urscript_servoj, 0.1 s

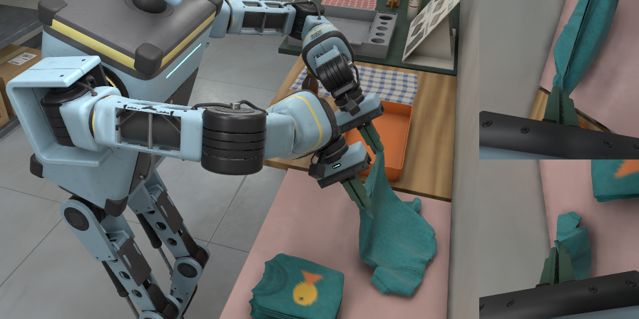R joints 120 13 -114 99 -123 76 1, 564 -51 983, 62 -14 -77, -79 -12 -60, 3. L joints 96 45 -85 114 46 -67 -11, 561 163 983, 62 -15 -77, -79 -12 -61, 3. Torso joints 468. Base. Camera 599 -904 1703, -28 75 -60, 94 35 0
servoj([2.0867, 0.2291, -1.9882, 1.7328, -2.1416, 1.3205, 0.0216]) # right
rq_move(248) # right
servoj([1.6674, 0.7941, -1.4897, 1.9838, 0.8036, -1.1771, -0.1980]) # left
rq_move(249) # left
set_torso([0.468])
set_base([0.000, 0.000, 0.0000])

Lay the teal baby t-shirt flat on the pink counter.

servoj([2.0575, 0.2232, -2.0065, 1.7990, -2.1876, 1.3481, 0.1068]) # right
rq_move(254) # right
servoj([1.6293, 0.8281, -1.5212, 2.0593, 0.7351, -1.1812, -0.1384]) # left
rq_move(255) # left
